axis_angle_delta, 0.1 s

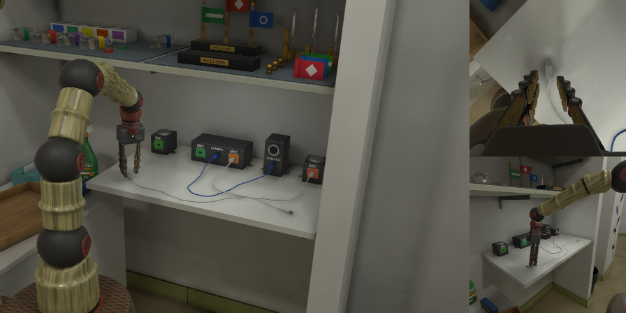R 618 61 45, 9 8 -99, 67 -74 0, 34. Base. Camera -938 -603 770, 92 16 -37, 19 -98 5

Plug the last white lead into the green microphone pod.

position: 0.1 0.0 -0.3; rotation: -0.38 -0.92 0.10 0.1; gripper: 2.5
base: 0.0 0.0 0.0
